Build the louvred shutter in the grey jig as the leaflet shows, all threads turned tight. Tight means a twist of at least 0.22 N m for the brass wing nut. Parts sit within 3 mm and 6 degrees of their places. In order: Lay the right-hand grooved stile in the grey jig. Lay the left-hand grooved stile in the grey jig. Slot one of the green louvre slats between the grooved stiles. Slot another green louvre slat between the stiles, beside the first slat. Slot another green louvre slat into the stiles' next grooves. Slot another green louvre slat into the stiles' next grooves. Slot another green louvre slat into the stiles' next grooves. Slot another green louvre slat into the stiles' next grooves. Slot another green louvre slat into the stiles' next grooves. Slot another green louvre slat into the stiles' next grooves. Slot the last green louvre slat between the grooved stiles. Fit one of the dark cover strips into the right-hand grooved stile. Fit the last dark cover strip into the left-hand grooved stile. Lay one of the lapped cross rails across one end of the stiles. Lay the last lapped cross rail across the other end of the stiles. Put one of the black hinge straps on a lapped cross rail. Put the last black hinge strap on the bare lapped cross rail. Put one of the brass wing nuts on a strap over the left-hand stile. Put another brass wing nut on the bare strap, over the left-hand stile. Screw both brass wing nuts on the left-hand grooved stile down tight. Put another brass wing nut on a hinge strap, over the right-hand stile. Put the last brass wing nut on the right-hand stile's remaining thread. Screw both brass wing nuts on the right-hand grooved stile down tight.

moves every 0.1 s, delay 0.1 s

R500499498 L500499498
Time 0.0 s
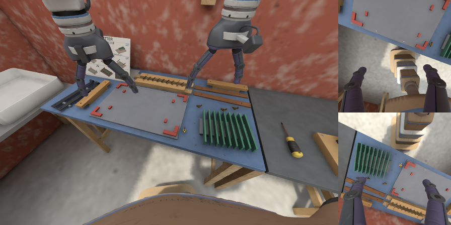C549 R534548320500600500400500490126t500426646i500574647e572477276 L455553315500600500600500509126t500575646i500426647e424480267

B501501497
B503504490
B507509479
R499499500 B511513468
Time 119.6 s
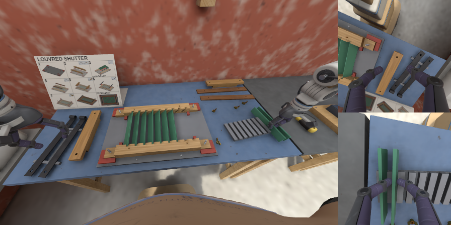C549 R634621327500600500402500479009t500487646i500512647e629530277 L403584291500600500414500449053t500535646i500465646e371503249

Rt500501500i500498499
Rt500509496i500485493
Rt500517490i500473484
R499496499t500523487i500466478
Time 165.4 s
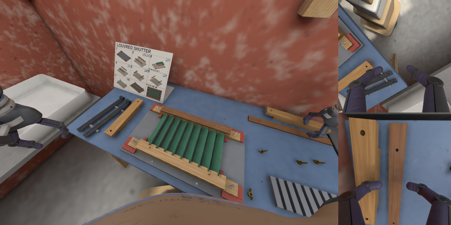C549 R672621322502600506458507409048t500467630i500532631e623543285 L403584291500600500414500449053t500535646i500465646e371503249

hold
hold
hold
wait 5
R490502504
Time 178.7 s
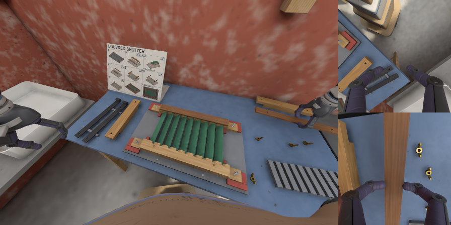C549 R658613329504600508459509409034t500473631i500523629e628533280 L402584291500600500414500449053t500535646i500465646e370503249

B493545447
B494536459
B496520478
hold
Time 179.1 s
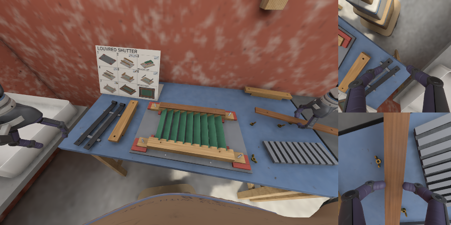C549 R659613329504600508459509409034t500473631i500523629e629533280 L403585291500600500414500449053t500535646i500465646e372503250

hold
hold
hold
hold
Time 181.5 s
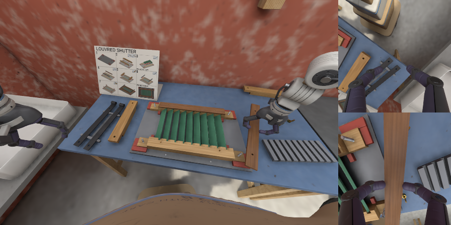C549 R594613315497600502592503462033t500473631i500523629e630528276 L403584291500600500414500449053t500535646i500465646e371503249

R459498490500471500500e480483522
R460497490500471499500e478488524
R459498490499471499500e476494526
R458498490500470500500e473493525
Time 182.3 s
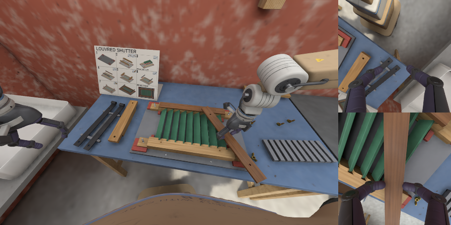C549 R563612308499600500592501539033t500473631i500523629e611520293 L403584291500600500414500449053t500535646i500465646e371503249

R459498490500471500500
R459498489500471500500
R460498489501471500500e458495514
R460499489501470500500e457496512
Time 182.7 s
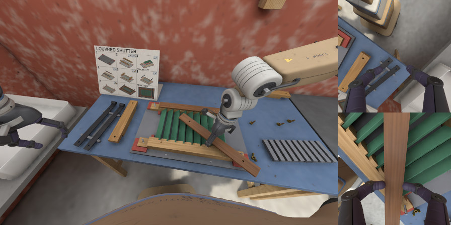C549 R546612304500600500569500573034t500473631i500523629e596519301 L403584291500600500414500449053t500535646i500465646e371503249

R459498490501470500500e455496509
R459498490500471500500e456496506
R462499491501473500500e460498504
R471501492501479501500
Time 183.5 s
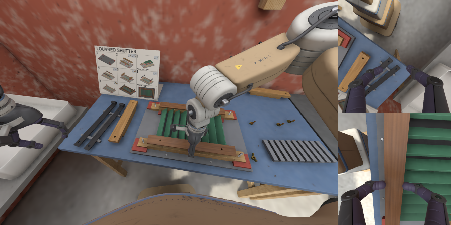C549 R522614299500600501516499599034t500473631i500523629e569518306 L403585291500600500414500449053t500535646i500465646e372503249

hold
hold
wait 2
R503499499
R504499499
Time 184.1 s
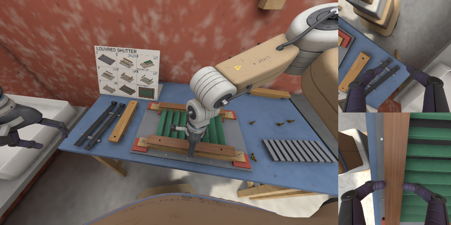C549 R523614299500600501516499599034t500473631i500523629e569518306 L403585291500600500414500449053t500535646i500465646e372503249

hold
hold
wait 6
R501499499
R502501500
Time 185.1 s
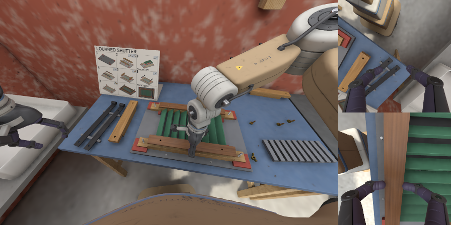C549 R523614299500600501516499599034t500473631i500523629e569518306 L403585291500600500414500449053t500535646i500465646e372503249

R502503501499500500500t500510495i500485493
R502504502
R502504501
R501503500
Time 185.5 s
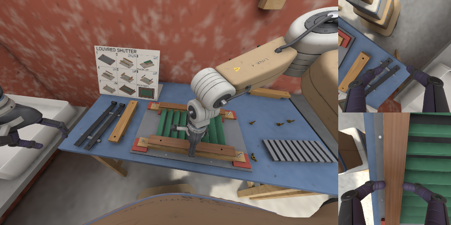C549 R523616300500600500516500599034t500473631i500523629e570520307 L403585291500600500414500449053t500535646i500465646e372503249

R501502499
hold
R502500498
R503499499
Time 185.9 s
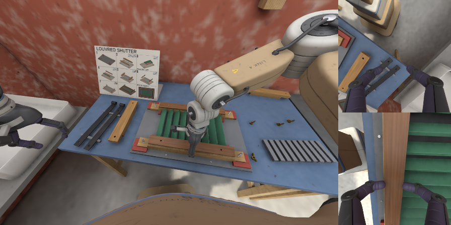C549 R524617300500600500516500599034t500473631i500523629e570521307 L403585291500600500414500449053t500535646i500465646e372503249

hold
R502499500
hold
R501500500
R501501499
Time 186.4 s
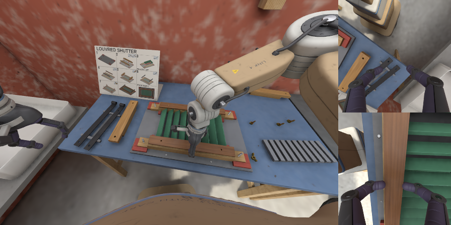C549 R524617300500600500516500599034t500473631i500523629e570521307 L403585291500600500414500449053t500535646i500465646e372503249

R501503499
R501503499
R501502499
hold
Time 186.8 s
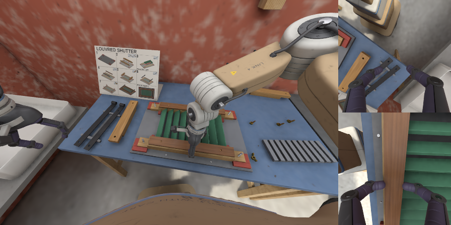C549 R524619300500600500516500599034t500473630i500523629e569522307 L403585291500600500414500449053t500535646i500465646e372503249

Rt500511495i500483492
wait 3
R502500500
R502499500i500482491
Rt500509497i500486494
R501499501t500503499i500495498
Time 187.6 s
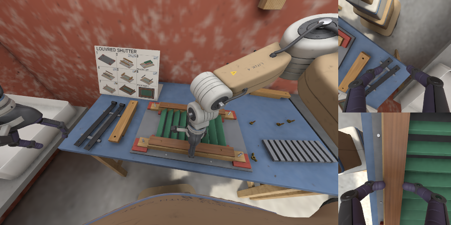C549 R524619300500600500516500599034t500473630i500523629e570522307 L403585291500600500414500449053t500535646i500465646e372503249

R501499501500500500500t500499500i500501500
Rt500497500i500504500
Rt500494501i500506501
R501499499t500494501i500508501
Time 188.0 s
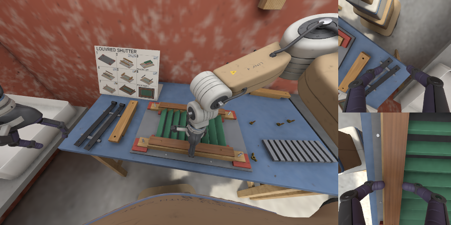C549 R524619301500600500516500599037t500471630i500524629e570522307 L403585291500600500414500449053t500535646i500465646e372503249

Rt500495500
Rt500500499
hold
hold
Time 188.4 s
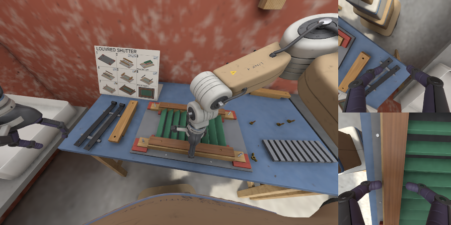C549 R524619301500600500516500599048t500467630i500531630e570522307 L403585291500600500414500449053t500535646i500465646e372503249

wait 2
R501488499 L513507514500507500500t500503500i500497501
R502477499500501500500 L526516531500515500500
R504469500500506500500 L535523542500520500500i500497500
R507467500500513500500 L539525547501523500500
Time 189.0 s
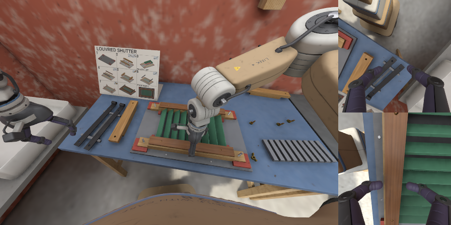C549 R524613301500600500517500599047t500468630i500531630e572517306 L410589299500600499408500461058t500538646i500463647e380503263

R512475500500525500500 L540525547501523500500
R516486500500536500500 L540526547501523500500e543520547
R518491501500542500500 L541527548501524500500
R518493502500542500500e517495496 L538526545501523500500
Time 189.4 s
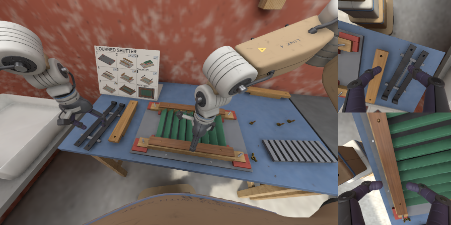C550 R529604301500600500554500584047t500468630i500531630e579513304 L425600319500600499400500492059t500538646i500462646e398509282

R519492501500543500500e516488493 L532523538502519499500
R519493501499542500500e516489493 L523519527502514499500e532523518
R518492500499542500500 L512513513e516519511
R517492501500543500500 L504509504
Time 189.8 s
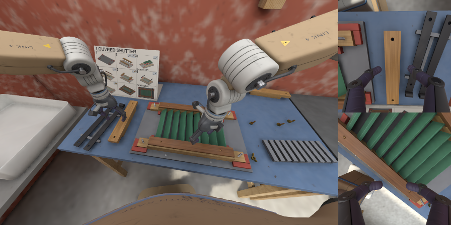C550 R536601302500600500592501538047t500468630i500531630e586509301 L437610333500600499401500517059t500538646i500462646e411517290

R517492501500542499500 L500503500
R517493501500543499500 L499501499
R517493501500542500500e516495492
R518493502500542500500e515489489
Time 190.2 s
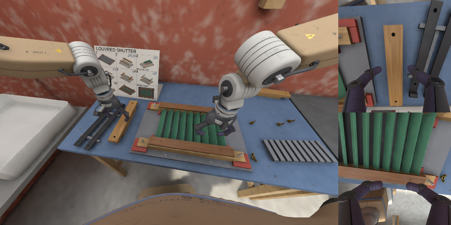C550 R543599303500600500598500479047t500468630i500531630e594508298 L437611333500600500401500517059t500538646i500462646e411518290

R518492501500542500500
R518492501500543499500
R518492501500543500500
R518492501500543500500
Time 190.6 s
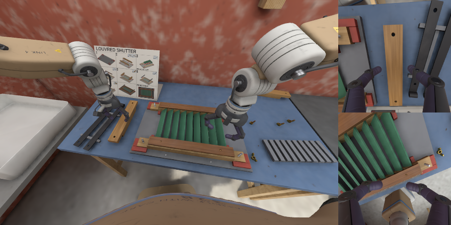C550 R550596304500600500574500433047t500468630i500531630e599506295 L437611334500600500401500517059t500538646i500462646e411518290

R517493501500543500500e514499491
R517493501500543499500e510491489
R517492501500542499500e510491488
R518491501500543499500e512496489
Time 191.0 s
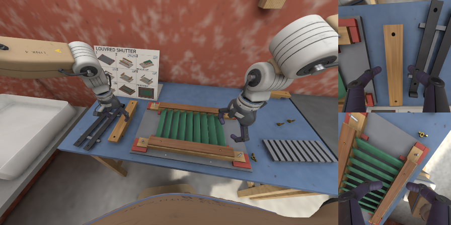C550 R558593305500600500515500401047t500468630i500531630e607504289 L437611334500600500401500517059t500538646i500462646e411518290

R517492501500543500500e514501491
R517493501500542500500e513502492
R517493501500542500500e512502491
R518492501500543500500e509496488
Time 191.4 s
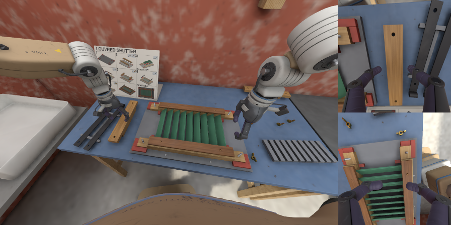C550 R564591306500600500463500407047t500468630i500531630e611504285 L437611334500600500401500517059t500538646i500462646e411518290

R517492502500543500500e508494488
R517492501500542500500
R517492501500542499500
R517492501500543499500
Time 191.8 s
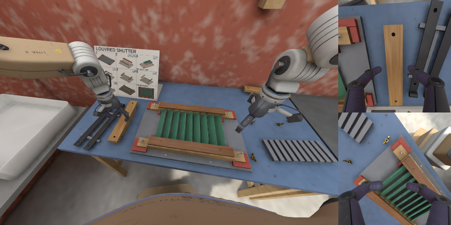C550 R573588307499600500412500452047t500468630i500531630e618504279 L437611334500600500401500517059t500538646i500462646e411518290

R517492501500542500500e506497490
R517493501500541500500e505494489
R514493501500536500500
R510494500500528500500
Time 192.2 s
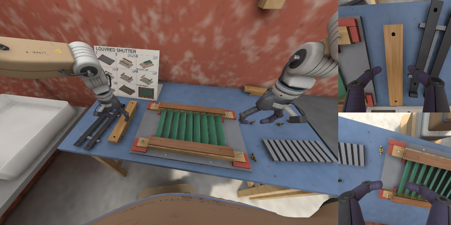C550 R579586308500600500400500503047t500468630i500531630e620503275 L437611334500600500401500517059t500538646i500462646e411518290

R507495500500518499500
R504497499500511499500
hold
R499498499500501500500
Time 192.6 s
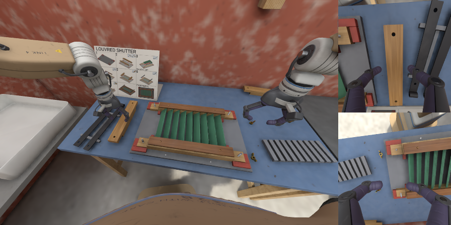C550 R583585308500600500406500533047t500468630i500531630e622504273 L437611334500600500401500517059t500538646i500462646e411518290

R499498499
hold
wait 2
R498499498
R497499498
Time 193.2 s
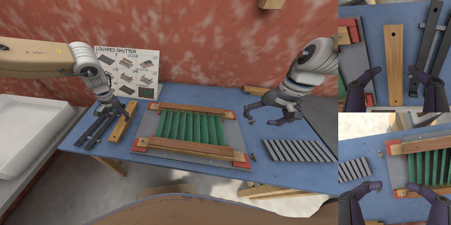C550 R583585308500600500406500533047t500468630i500531630e622504273 L437611334500600500401500517059t500538646i500462646e411518290

R497498498
hold
hold
hold
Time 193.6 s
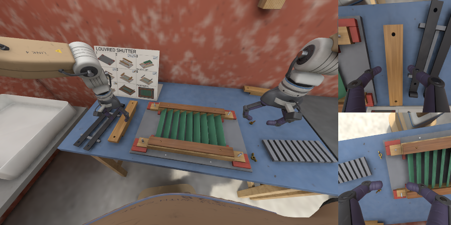C550 R582585308500600500406500533047t500468630i500531630e622503273 L437611334500600500401500517059t500538646i500462646e411518290

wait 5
L501505508
L503511518
L503515523
L503516520e526526509
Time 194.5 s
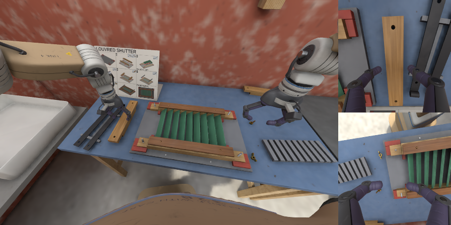C550 R582585308500600500406500533047t500468630i500531630e622503273 L438615340500600499401500517059t500538646i500462646e418523293

L502516512e519524506
L500515503t500494500i500506500e509518504
L499510499t500488500i500512500e504512501
L499507498i500512500e503509501
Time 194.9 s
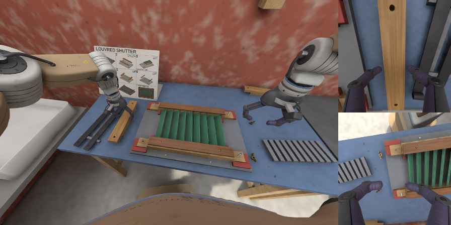C550 R582585308500600500406500533047t500468630i500531630e622504273 L439622343500600499401500517055t500536646i500464646e422530294

Lt500494499i500509499e502506502
Lt500487496i500520494
Lt500478492i500532488
Lt500477492i500533488
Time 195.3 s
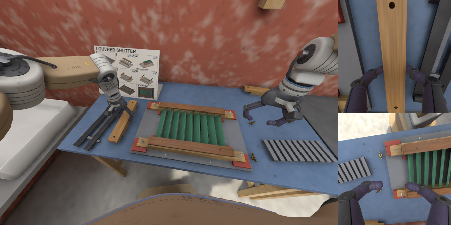C550 R582584308500600500406500533047t500468630i500531630e622503273 L439622344500600500401500517043t500529646i500470646e422531295

Lt500475492i500535487
Lt500476492
hold
Li500534487
hold
L499499497
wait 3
L499480498
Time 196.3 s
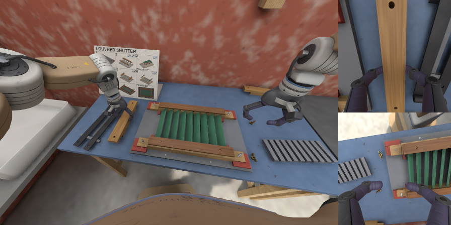C550 R582584308500600500406500533047t500468630i500531630e622503273 L439622343500600500401500517043t500529646i500470646e421531295

L499462498
L499455499
L499462498
L500472498
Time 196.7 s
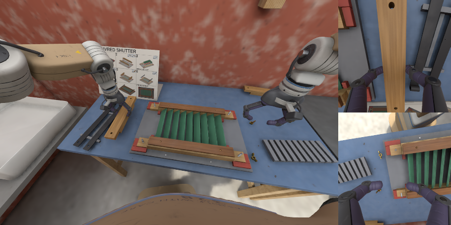C550 R582584308500600500406500533047t500468630i500531630e622503273 L439609343500600500401500517043t500529646i500470646e421522293

L500484498
L499493498
hold
hold
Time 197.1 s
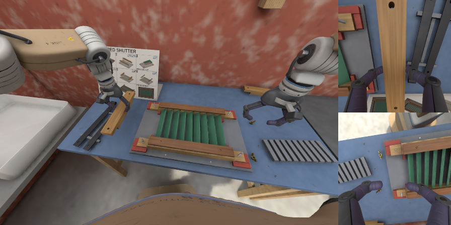C550 R582584308500600500406500533047t500468630i500531630e622503273 L439604343500600500401500517043t500529646i500470646e421519293

hold
Lt500477493i500533488
hold
B500493506
B501480515
B502465526
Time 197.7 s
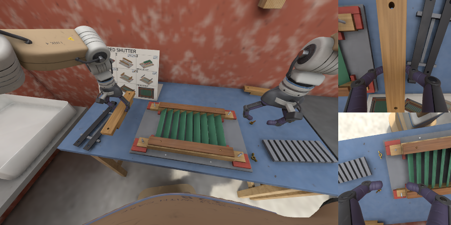C550 R582584308500600500406500533047t500468630i500531630e622503273 L439604343500600500401500517043t500529646i500470646e422520293

B503453535
Lt500478492 B504444542
Li500532488 B505439546
B505438547
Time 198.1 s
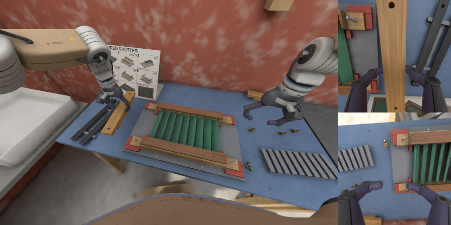C549 R582584308500600500406500533047t500468630i500531630e624503276 L439604344500600500401500517043t500529646i500470646e423520292

L498498498 B505440545
B504448539
Li500533488 B503457532
B501471522
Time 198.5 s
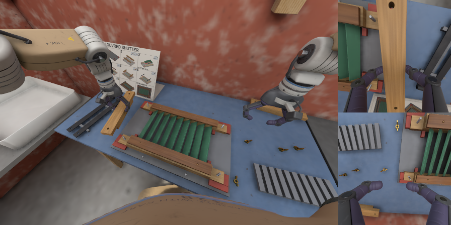C550 R582584308500600500406500533047t500468630i500531630e622503275 L438604343500600500401500517043t500529646i500470646e421519292

B500485512
hold
hold
hold
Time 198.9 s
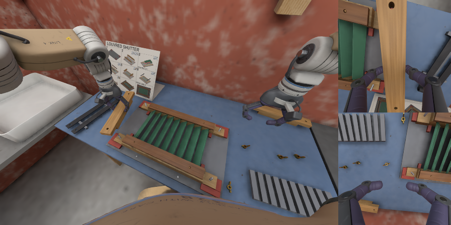C550 R581584308500600500406500533047t500468630i500531630e621503273 L438604343500600500401500517043t500529646i500470646e420519292

hold
L517498495500508500500
L530498492500515500500
L538501490500519500500
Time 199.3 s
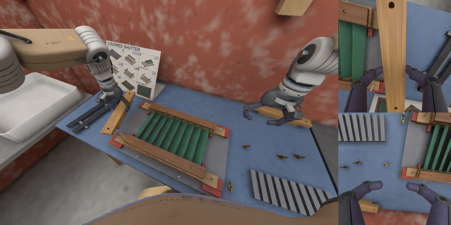C550 R582584308500600500406500533047t500468630i500531630e622503273 L443604342500600500403500524043t500529646i500470646e424519293

L533505491500517500500
L521510493500511500500
L507511496
L499508498
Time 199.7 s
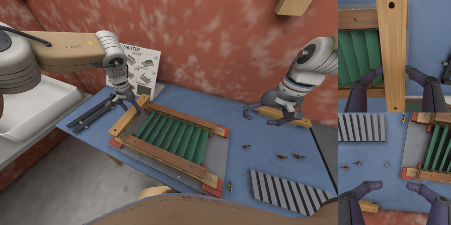C550 R582584308500600500406500533047t500468630i500531630e621503273 L454606340500600500409500542043t500529646i500470646e429520293

L498503499
L499500498
hold
hold
